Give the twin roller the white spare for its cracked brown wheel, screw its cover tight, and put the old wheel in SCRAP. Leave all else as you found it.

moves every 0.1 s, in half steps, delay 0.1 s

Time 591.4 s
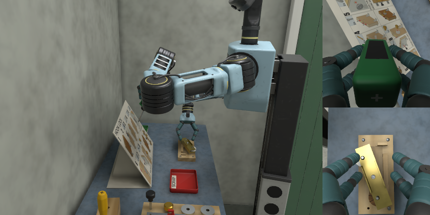C520 R536657562496586449400499507050t518467631i519533631m481533631r481467631e612598608 L487590522468587538574548452035t519526630i519474630m481476630r481524630e500556426

Lt499476491i501538481m501535483r501465482
Li501538481m501535483r501465482
Li501538482m502535483r501465482
R504500501506494500500t500502500i500497500m500497500r500503500 Li502537482m502535483r502465482
R505500504520486502500t500507499i500489498m500489498r500511498 Li502537482m502535483r502465482
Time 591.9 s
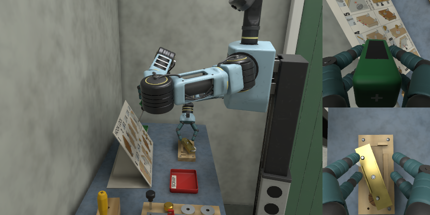C520 R536657562496586449400499507050t518467631i519533631m481533631r481467631e612598608 L487590522468587538574548452035t519526630i519474630m481476630r481524630e500556426

R505500505530480502500t500503500i500496500m500495500r500504500 Li502537482m502535483r502465482
R504500507536478504500t500500501i500501500m500501500r500499500 Li502538482m502535483r502465482
R504502507538476505500t500498501i500504501r500496501 Li502538482m502535483r502465482
R504502507540476505500 Li502538482m502535483r502465482
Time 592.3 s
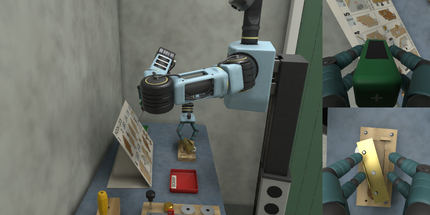C520 R537657563500592462400498497041t518471631i519528630m481527631r481473631e609598609 L487590522468587538574548452035t519526630i519474630m481476630r481524630e500556426

R506502508540474505500 Li502537482m502535483r502465482
R506502508538476505500 Li502537482m502535483r502465482
R507508506536478504500 Li502538482m502535483r502465482
R505520505530480502500 Li502538482m502535483r502465482
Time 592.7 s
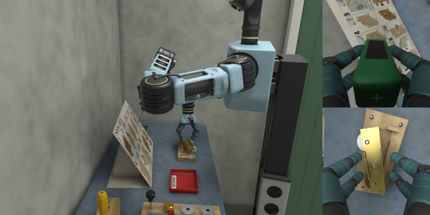C520 R537658565501599485402498481044t518470631i519530631m481530631r481470631e605599609 L487590522468587538574548452035t519526630i519474630m481476630r481524630e500556426

R505530504522486502500 Li502538481m502535483r502465481
R504536501 Li502538481m502535483r502465481
R502530501 Li502538481m502535483r502465481
R502518501 Li502537481m502535483r502465481
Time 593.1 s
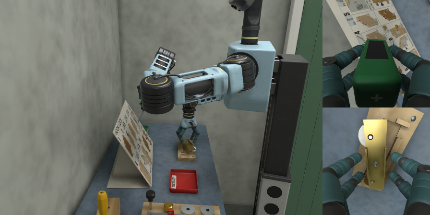C520 R538663566500600499404500472044t518470631i519530631m481530631r481470631e602600607 L487590522468587538574548452035t518526630i519474630m481476630r481524630e500556426

Li502537481m502535483r502465481
Li502538482m502535484r502465482
Li502538482m502535484r502465482
Li502538481m502535483r502465481
R502498499t500512500i500488500m500488500r500512500 Li502538482m502535483r502465482
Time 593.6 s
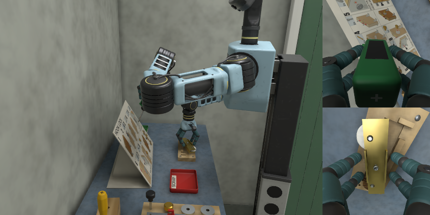C520 R538665567500600500404500472044t518470631i519530631m481530631r481470631e602601606 L487590522468587538574548452035t518526630i519474630m481476630r481524630e500556426

Li502538482m502535483r502465482
Rt500508500i500489500m500489500r500511500 Li502538482m502535483r502465482
Rt500503498i500494498m500495498r500506498 Li502538482m502535483r502465482
R502498501t500510496i500484494m500485494r500515494 Li502538482m502535483r502465482
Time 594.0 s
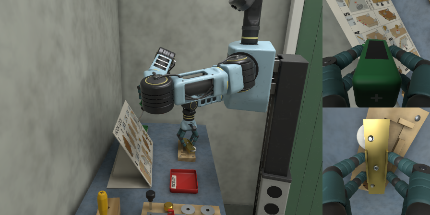C520 R538665567500600500404500472030t518477632i519524632m481524632r481477632e602601607 L487590522468587538574548452035t518526630i519474630m481476630r481524630e500556426

Rt500516493i500475489m500476489r500525489 Li502538482m502535483r502465482
Rt500516494m500476490 Li502538482m502535483r502465482
R502498499 Li502538482m502535483r502465482
Li502538482m502535483r502465482
Li502538482m503535483r502465482
R502496499 Li503538482m503535483r503465482
R502488499 Li503538482m503535483r503465482
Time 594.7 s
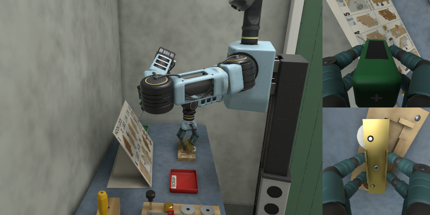C520 R538665567500600500404500472028t518478630i519522631m481522631r481478631e602601607 L487590522468587538574548452035t518526630i519474630m481476630r481524630e500556426

R501484498500504500500 Li503538482m503535483r503465482
R498482499500512500500 Li503538482m503535483r503465482
R496484499500524500500 Li503538482m503535483r503465482
R497490497501536498500 Li503538482m503535483r503465482
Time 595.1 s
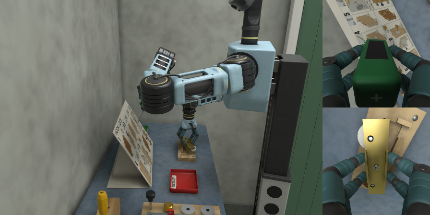C520 R537663567500600499403500474028t518478630i519522631m481522631r481478631e602601607 L487590522468587538574548452035t518526630i519474630m481476630r481524630e500556426

R497494497501542498500 Lt499476492i503538482m503535483r503465482
R495498496500544500500 Li503538482m503535483r503465482
R497498497500536500500 Li503538482m503535483r503465482
R499500498500522500500 Li503538482m503535483r503465482
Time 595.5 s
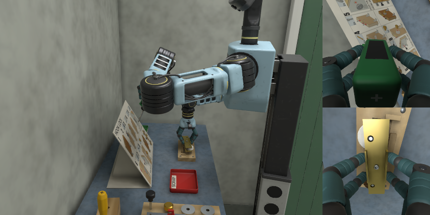C520 R536662566501600499400501497028t518478630i519522631m481522631r481478631e603602604 L487590522468587538574548452035t518526630i519474630m481476630r481524630e500556426

Li503538482m503535483r503465482
Li503538482m503535483r503465482
Li503538482m503535483r503465482
R502496499 Li503538482m503535483r503465482
R501498498498500493500 Li503538482m503535483r503465482
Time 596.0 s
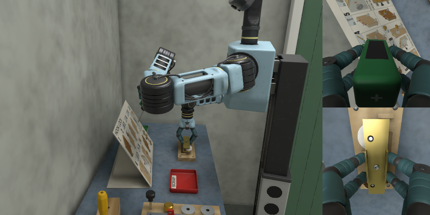C520 R536662566501600499400501507028t518478630i519522631m481522631r481478631e603603603 L487590522468587538574548452035t518526630i519474630m481476630r481524630e500556426

R499500498493500479500 Li503538482m503535483r503465482
R497504497493500475500 Li503538482m503535483r503465482
R497506497495500482500 Li503538482m503535483r503465482
R499506498 Li503538482m503535483r503465482
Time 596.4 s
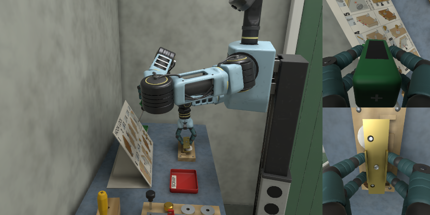C520 R536663566512599496401512507028t518478630i519522631m481522631r481478631e599604602 L487590522468587538574548452035t518526630i519474630m481476630r481524630e500556426

R502506499 Li503538482m503535483r503465482
R502504499 Li503538482m503535483r503465482
R502502501 Li503538482m503535483r503465482
R499500504 Li503538482m503535483r503465482
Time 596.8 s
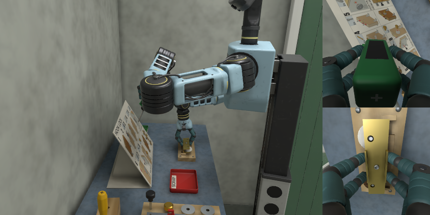C520 R536664566514599495401514507028t518478630i519522631m481522631r481478631e597605601 L487590522468587538574548452035t518526630i519474630m481476630r481524630e500556426

R496498505 Li503538482m503535483r503465482
R499500504501500504500 Li503538482m503535483r503465482
R504502501503500511500 Li503538482m503535483r503465482
R509504498505500518500 Li503538482m503535483r503465482
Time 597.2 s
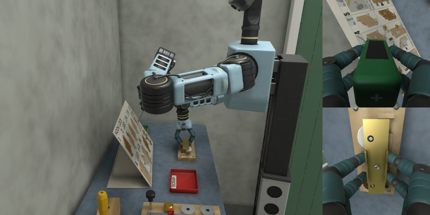C520 R535665566512599496401513507028t518478630i519522631m481522631r481478631e597605601 L487590522468587538574548452035t518526630i519474630m481476630r481524630e500556426

R509504496507500521500 Li503538482m503535483r503465482
R509504496507500519500 Li503538481m503535483r503464481
R507504496 Li503538481m503535483r503464481
R505504497 Li503538481m503535483r503465481
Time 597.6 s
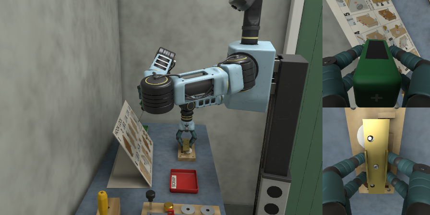C520 R536666566501600500400501507028t518478630i519522631m481522631r481478631e602604602 L487590522468587538574548452035t518526630i519474630m481476630r481524630e500556426

R502504499 Li503538481m503535483r503465481
R502504499 Li503538481m503535483r503465481
R502504499 Li503538481m503535483r503465481
R502504499 Li503538481m503535483r503464481
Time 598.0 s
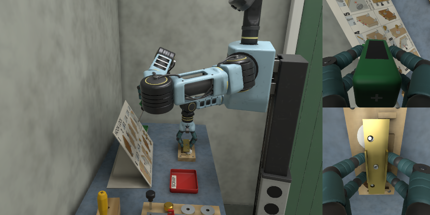C520 R536667566500600500400500507028t518478630i519522631m481522631r481478631e603604602 L487590522468587538574548452035t518526630i519474630m481476630r481524630e500556426

R502504499 Li503538481m503535483r503464481
Li503538481m503535483r503465481
Li503538481m503535483r503465481
Li503538481m503535483r503464481
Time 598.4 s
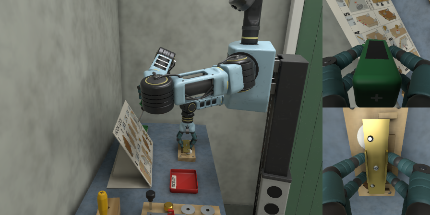C520 R536668566500600500400500507028t518478630i519522631m481522631r481478631e603604602 L487590522468587538574548452035t518526630i519474630m481476630r481524630e500556426

Li503538481m503535483r503464481
Rt500514495 Li503538481m503535483r503464481
Li503538481m503535483r503464481
R502500499t500507498i500487496m500488496r500513496 Li503538481m503535483r503464481
Rt500501500i500501500m500501500r500501500 Li503538481m503535483r503464481
Rt500498500i500502500m500502500r500498500 Li503538481m503535483r503464481
Rt500496500i500504500m500504500r500496500 Li503538481m503535483r503464481
Rt500490500i500510500m500510500r500489500 Li503538481m503535483r503464481
Rt500481500i500519500m500519500r500480500 Li503538481m504535483r503464481
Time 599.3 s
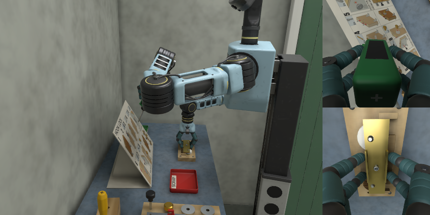C520 R536668566500600500400500507036t518474631i519526631m481526631r481475631e603604602 L487590522468587538574548452035t518526630i519474630m481476630r481524630e500556426

Rt500484500i500516500m500515500r500484500 Li503538481m504535483r503464481
Ri500510500 Li503538481m504535483r503464481
Li503538481m504535483r503464481
Ri500501500 Li504538481m504535483r503464481
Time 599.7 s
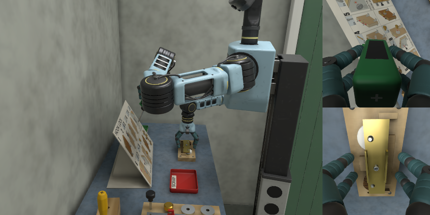C520 R536668566500600500400500507069t518457631i519543631m481542631r481458631e603604602 L487590522468587538574548452035t518526630i519474630m481476630r481524630e500556426

Li504538481m504535483r503464481
Li504538481m504535483r504464481
Li504538481m504535483r504464481
Li504538481m504535483r504464481
Li504538481m504535483r504464481
Li504538481m504535483r504464481
R502494501 Li504538481m504535483r504464481
R502484501 Li504538481m504535483r504464481
R504464501498502501500 Li504538481m504535483r504464481
R507442504491506504500 Li504538481m504535483r504464481
R512434510483512508500 Li504538481m504535483r504464481
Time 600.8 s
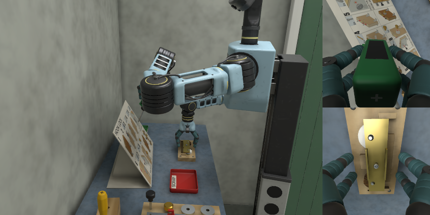C520 R536666566500600500400500507070t518457631i519543631m481542631r481457631e603604602 L487590522468587538574548452035t518526630i519474630m481476630r481524630e500556426

R516444515473518513500 Li504538481m504535483r504464481
R520458518466522515500 L512498508i504538481m504535483r504464481
R521468521464524517500 L526502520501502502500i504538481m504535483r504464481
R521470521464524517500 L549510541505506504500i504538481m504535483r504464481
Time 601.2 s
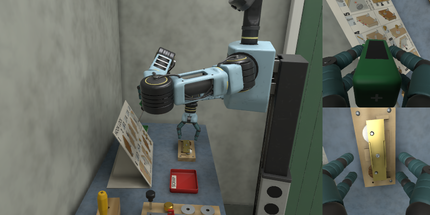C520 R538656568493599486402495517070t518457631i519543631m481542631r481457631e612598608 L487590522468587538574548453035t518526630i519474630m481476630r481524630e500556426

R520472518464524517500 L572520560505508505500i504538481m504535483r504464481
R520474518465522515500 L587530575502508501500i504538481m504535483r504464481
R520476518466522515500 L591542580495510495500i504538481m504535483r504464481
R522478519466524517500 L590550580489510488500i504538481m504535483r504464481
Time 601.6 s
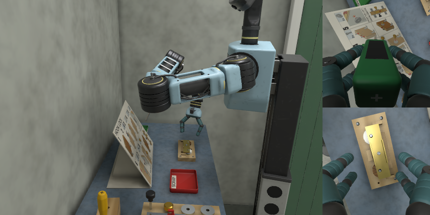C520 R541651571480592467406491533070t518457631i519543631m481542631r481457631e624588613 L498593532468585541571550451035t518526630i519474630m481476630r481524630e497558436

R522478519464524517500 L588556577484510483500i504538481m504535483r504464481
R520478516464524517500 L587558575482510482500i504538481m504535483r504464481
R520478516464524517500 L587560575479510479500i504538481m504535483r504464481
R520480516466524517500 L583562572475510478500i504538481m504535483r504464481
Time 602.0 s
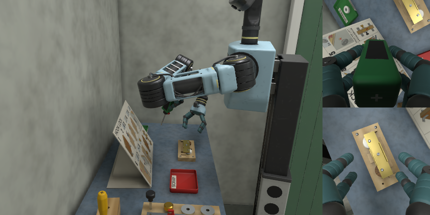C520 R544646574466581452412491548070t518457631i519543631m481542631r481457631e635578614 L513603546477591535572540443035t518526630i519474630m481476630r481524630e496562457

R522482519466526517500 L578564568471508477500i504538481m504535483r504464481e541530618
R522484517466524515500 L571566564467508478500i504538481m504535483r504464481
R520486516465524515500 L565566558464508479500i504538481m504535483r504464481
R519488512468522516500 L553558546466506482500i504538481m504535483r504464481
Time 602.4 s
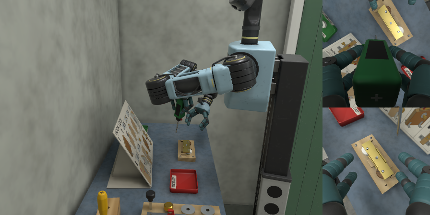C520 R547643577450566443422494562070t518457631i519543631m481542631r481457631e645577606 L527615558491598519572519434035t518526630i519474630m481476630r481523630e503567477

R516490509473518513500 L542546535473504486500i504538481m504535483r504464481
R511492505483514510500 L527530522482502491500i504538481m504535483r504464481
L514514508493502494500i504538481m504535483r504464481
Lt499477492i504538481m504535483r504464481
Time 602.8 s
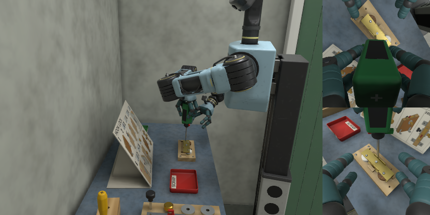C520 R550641580439551440429499571070t518457631i519543631m481542631r481457631e651580596 L535625565500600500571500430035t518526630i519474630m481476630r481523630e512569492

Li504538481m504535483r504464481
L501496498i504538481m504535483r504464481
Li504538481m504535482r504464481
Li504538481m504535482r504465481
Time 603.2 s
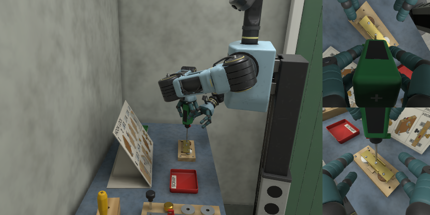C520 R550641580438550440431500572070t518457631i519543631m481542631r481457631e651580595 L536626566502600500571499430035t518526630i519474630m481475630r481523630e513570492

R498500493 Li504538481m504535482r504465481
R477508471 L502498494i504538481m504535483r504464481
R455516448 L500498492i504538481m504535483r504464481
R441516437500502500500e460530524 Li504538481m504535482r504464481
